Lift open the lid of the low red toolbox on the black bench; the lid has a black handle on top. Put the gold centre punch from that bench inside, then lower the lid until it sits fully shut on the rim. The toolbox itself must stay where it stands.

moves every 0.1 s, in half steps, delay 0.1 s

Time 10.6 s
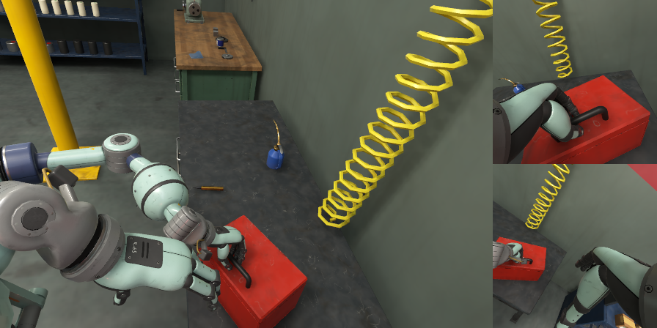C540 R483600300499600500598501518096t515488623i521606624m504606625r487607622e417579226 L511679360519597482423504436010t515466625i521439626m504443626r488443622e425635415

Lt500493497i500506498m500503498r500504500
Lt501487495i500510497m500505498r500504500
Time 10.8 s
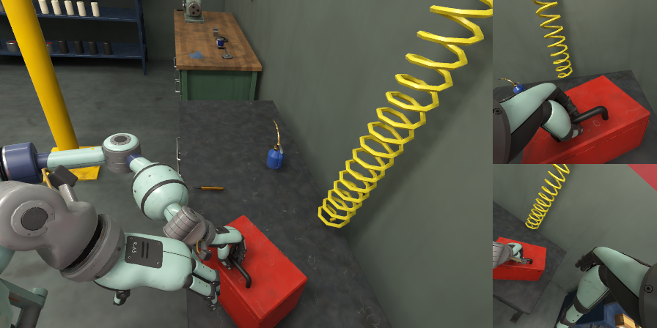C540 R483600300499600500598501518096t515488623i521606624m504606625r487607622e417579226 L511679360519597482423504436008t516464624i521439626m504443626r488444622e425635415

Lt502483493i499512496m500506497
Lt502485494
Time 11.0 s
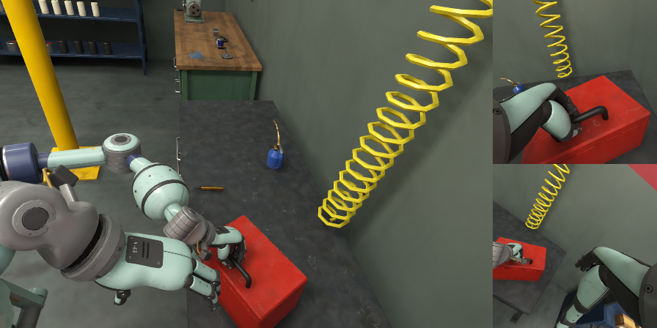C540 R483601301499600500598501518096t515488623i521606624m504606625r487607622e417579226 L512679360519597482423504436003t515461623i521441625m504445625r488447622e425635415

L497484500i499511496
L502466506r500502499
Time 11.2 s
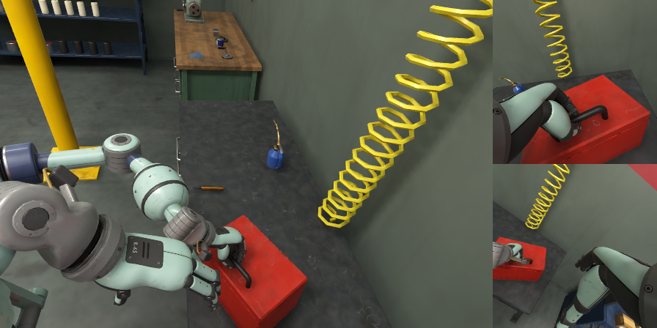C540 R483601300499600500598501518096t515488623i521606624m504606625r487607622e417579226 L511679360519597482423504437001t515460622i521442625m504446624r488447622e425635415

Re516504515 L509450511e507476483
L514440517500498500500
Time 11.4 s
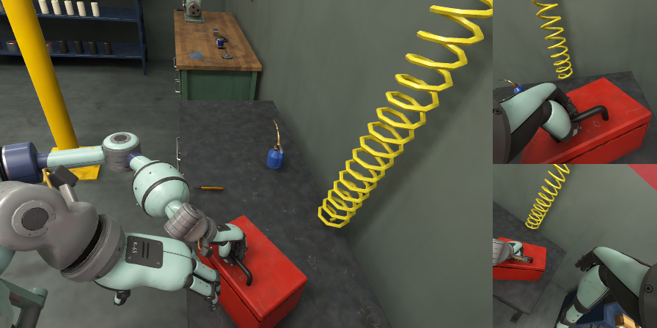C540 R483600300499600500598501518096t515488623i521606624m504606625r487607622e417579226 L512676360519597482423503437001t516460622i521442625m504447624r487448622e425634415

L523430523
L531428529
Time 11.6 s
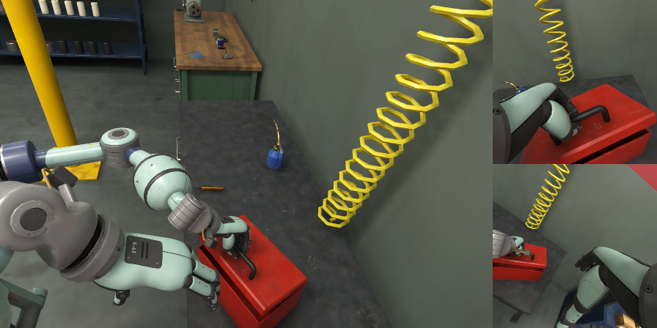C540 R483600300499600500598501518096t515488623i521606624m504606625r487607622e417578226 L515669362519597482423503436000t516459622i521443625m504447624r487448621e425630414

L536434535
L540440540
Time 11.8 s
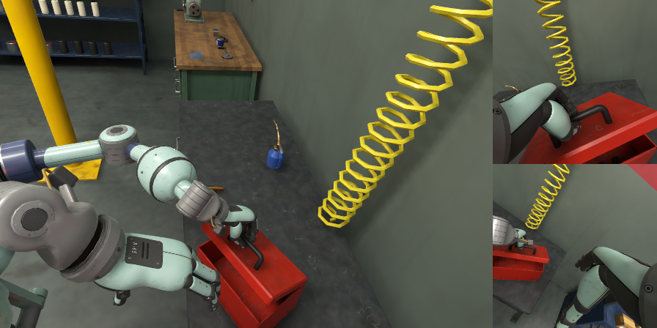C540 R483600300499600500598501518096t515488623i521606624m504606625r487607622e417578226 L519662366519597482423503436000t516458622i521443625m504448623r487448621e426627413

L545446543
L544456544t500490497i500511496m500501500
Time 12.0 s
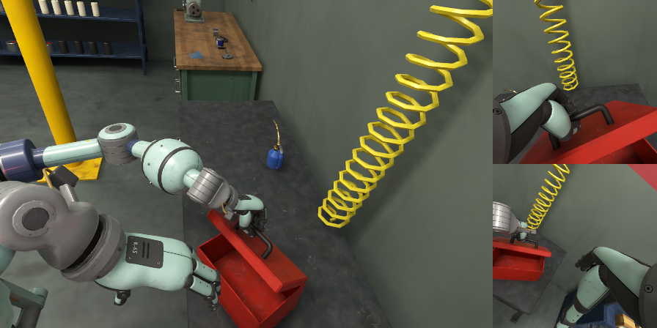C540 R483601300499600500598501518096t515488623i521606624m504606625r487607622e417578226 L524657370519597482423503436000t516457621i521443625m504449623r488449621e426624412

L540466540
L534474536i499511496m500501500
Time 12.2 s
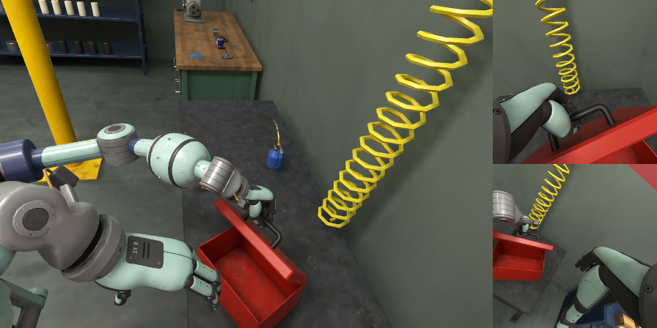C540 R483601300499600500598501518096t515488623i521606624m504606625r487607622e417578226 L530653375518597482423503436000t516456621i521443625m504449623r488449621e427622409

L526478530t501490496i499511496m500503499r500501501
L520484525499502498500
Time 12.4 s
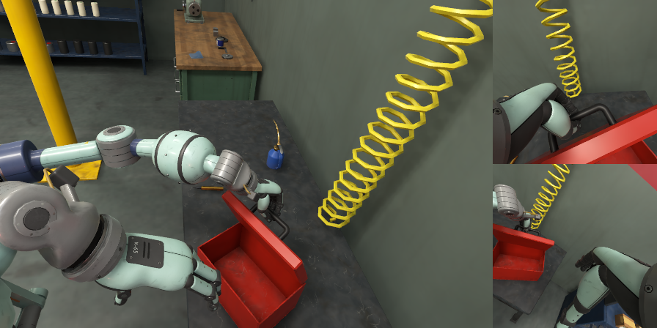C540 R483601301499600500598501518096t515488623i521606624m504606625r487607622e417578226 L535652379518597482423503436000t515456622i521444625m504449623r488449621e428621405

L507484518t501492497i500510496
L495486510500500497500t500493498i500509497m500501500
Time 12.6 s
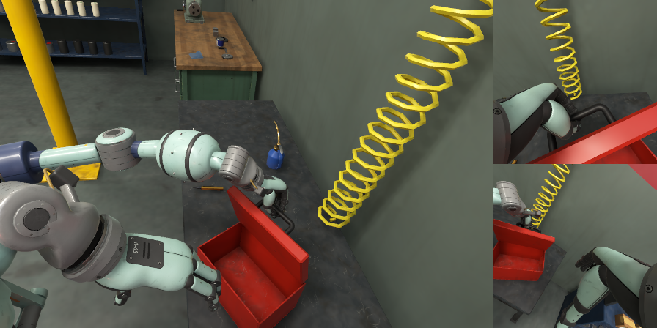C540 R483601300499600500598501518096t515488623i521606624m504606625r487607622e417578226 L538651381518597481423502436000t516457622i521444625m504450623r487449622e429620401

L489488502t500494498i500508497
Lt500494498i499507498
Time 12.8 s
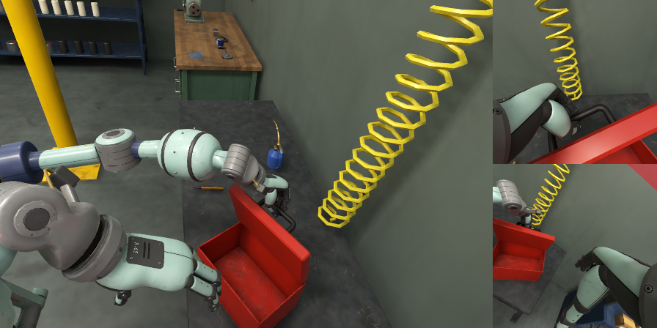C540 R483601300499600500598501518096t515488623i521606624m504606625r487607622e417578226 L538651382518597482423502436000t515458623i521444625m504450624r488450622e429620400

Lt500496498i499505498m500499500
L486496499t500498499i500503499
Lt500499500i501500500m500501500
Lt500499500m500501500r500499500
